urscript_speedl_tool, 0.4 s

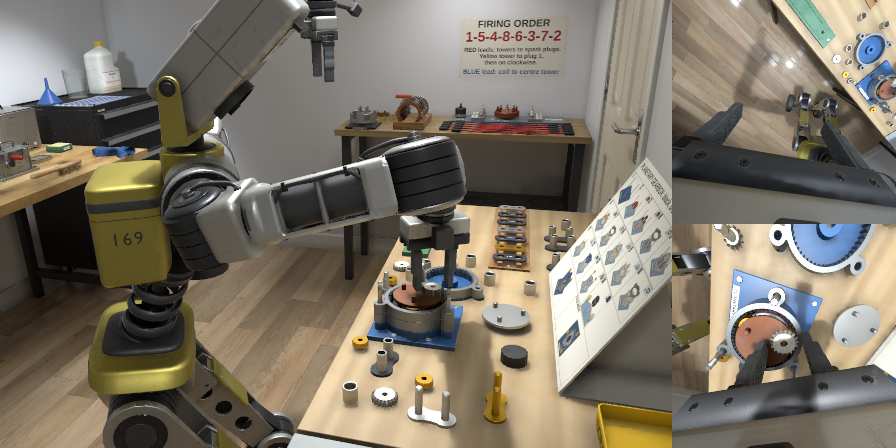R 159 458 935, 0 100 0, 97 0 23, 48. L -33 137 1342, 0 100 0, 24 0 -97, 110. Base. Camera 1366, -1 35 94, 100 3 0

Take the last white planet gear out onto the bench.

speedl(in_tool([0.001, 0.001, 0.017, 0.01, 0.00, 0.01]), a=5) # right
rq_move(144) # right
speedl(in_tool([0.000, 0.000, 0.000, 0.00, 0.00, 0.00]), a=5) # left
rq_move(0) # left
set_base([0.000, 0.000, 0.000])
